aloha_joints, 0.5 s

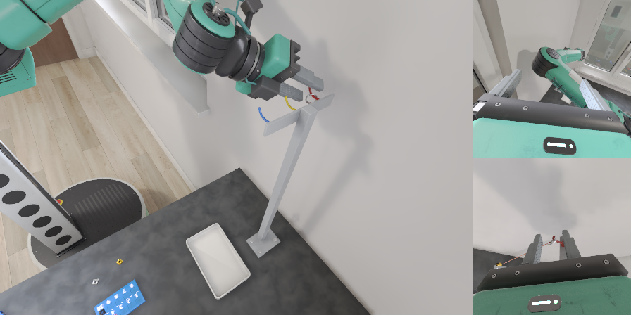R joints 115 5 93 112 135 76 -160, 467 -743 506, 76 -48 -44, 7 -61 79, 38. L joints 96 10 -39 122 -109 73 41, 361 -121 764, 29 -93 -22, -96 -29 -5, 110. Torso joints 757. Camera 93 -923 756, 49 43 -76, 72 -69 8
[1.683, 0.173, -0.680, 2.129, -1.897, 1.274, 0.718, 1.00, 2.000, 0.083, 1.629, 1.955, 2.351, 1.331, -2.790, 0.34, 0.757]

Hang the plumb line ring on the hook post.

[1.684, 0.173, -0.680, 2.128, -1.896, 1.274, 0.718, 1.00, 2.089, 0.037, 1.520, 2.098, 2.233, 1.435, -2.828, 0.34, 0.757]
